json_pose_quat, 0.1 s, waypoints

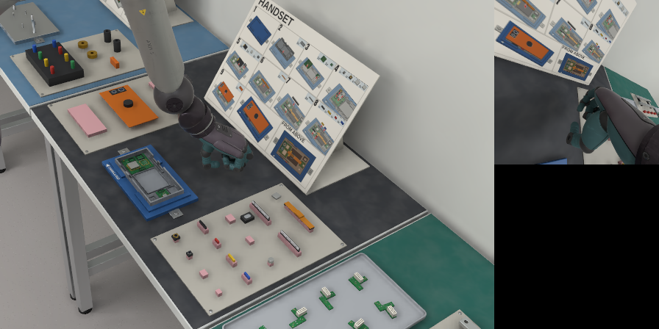R 579 -93 56, -1 0 -100, 89 -45 -1, 12, tips 18 28 106, 17 67 107, 6 43 74, -10 40 66, -21 39 60. Base. Camera -64 -952 979, 48 59 -64, 81 -58 7
{"arm": {"position": [0.579, -0.093, 0.056], "rotation": [0.004, -0.852, -0.523, 0.005], "gripper": 0.012, "thumb": [0.018, 0.028, 0.106], "index": [0.017, 0.067, 0.107], "middle": [0.006, 0.043, 0.074], "ring": [-0.010, 0.040, 0.066], "little": [-0.021, 0.039, 0.060]}, "base": [0.000, 0.000, 0.000]}

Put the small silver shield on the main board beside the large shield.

{"arm": {"position": [0.623, -0.139, 0.044], "rotation": [0.003, -0.751, -0.661, 0.001], "index": [0.017, 0.066, 0.107], "ring": [-0.010, 0.041, 0.064], "little": [-0.022, 0.040, 0.059]}}
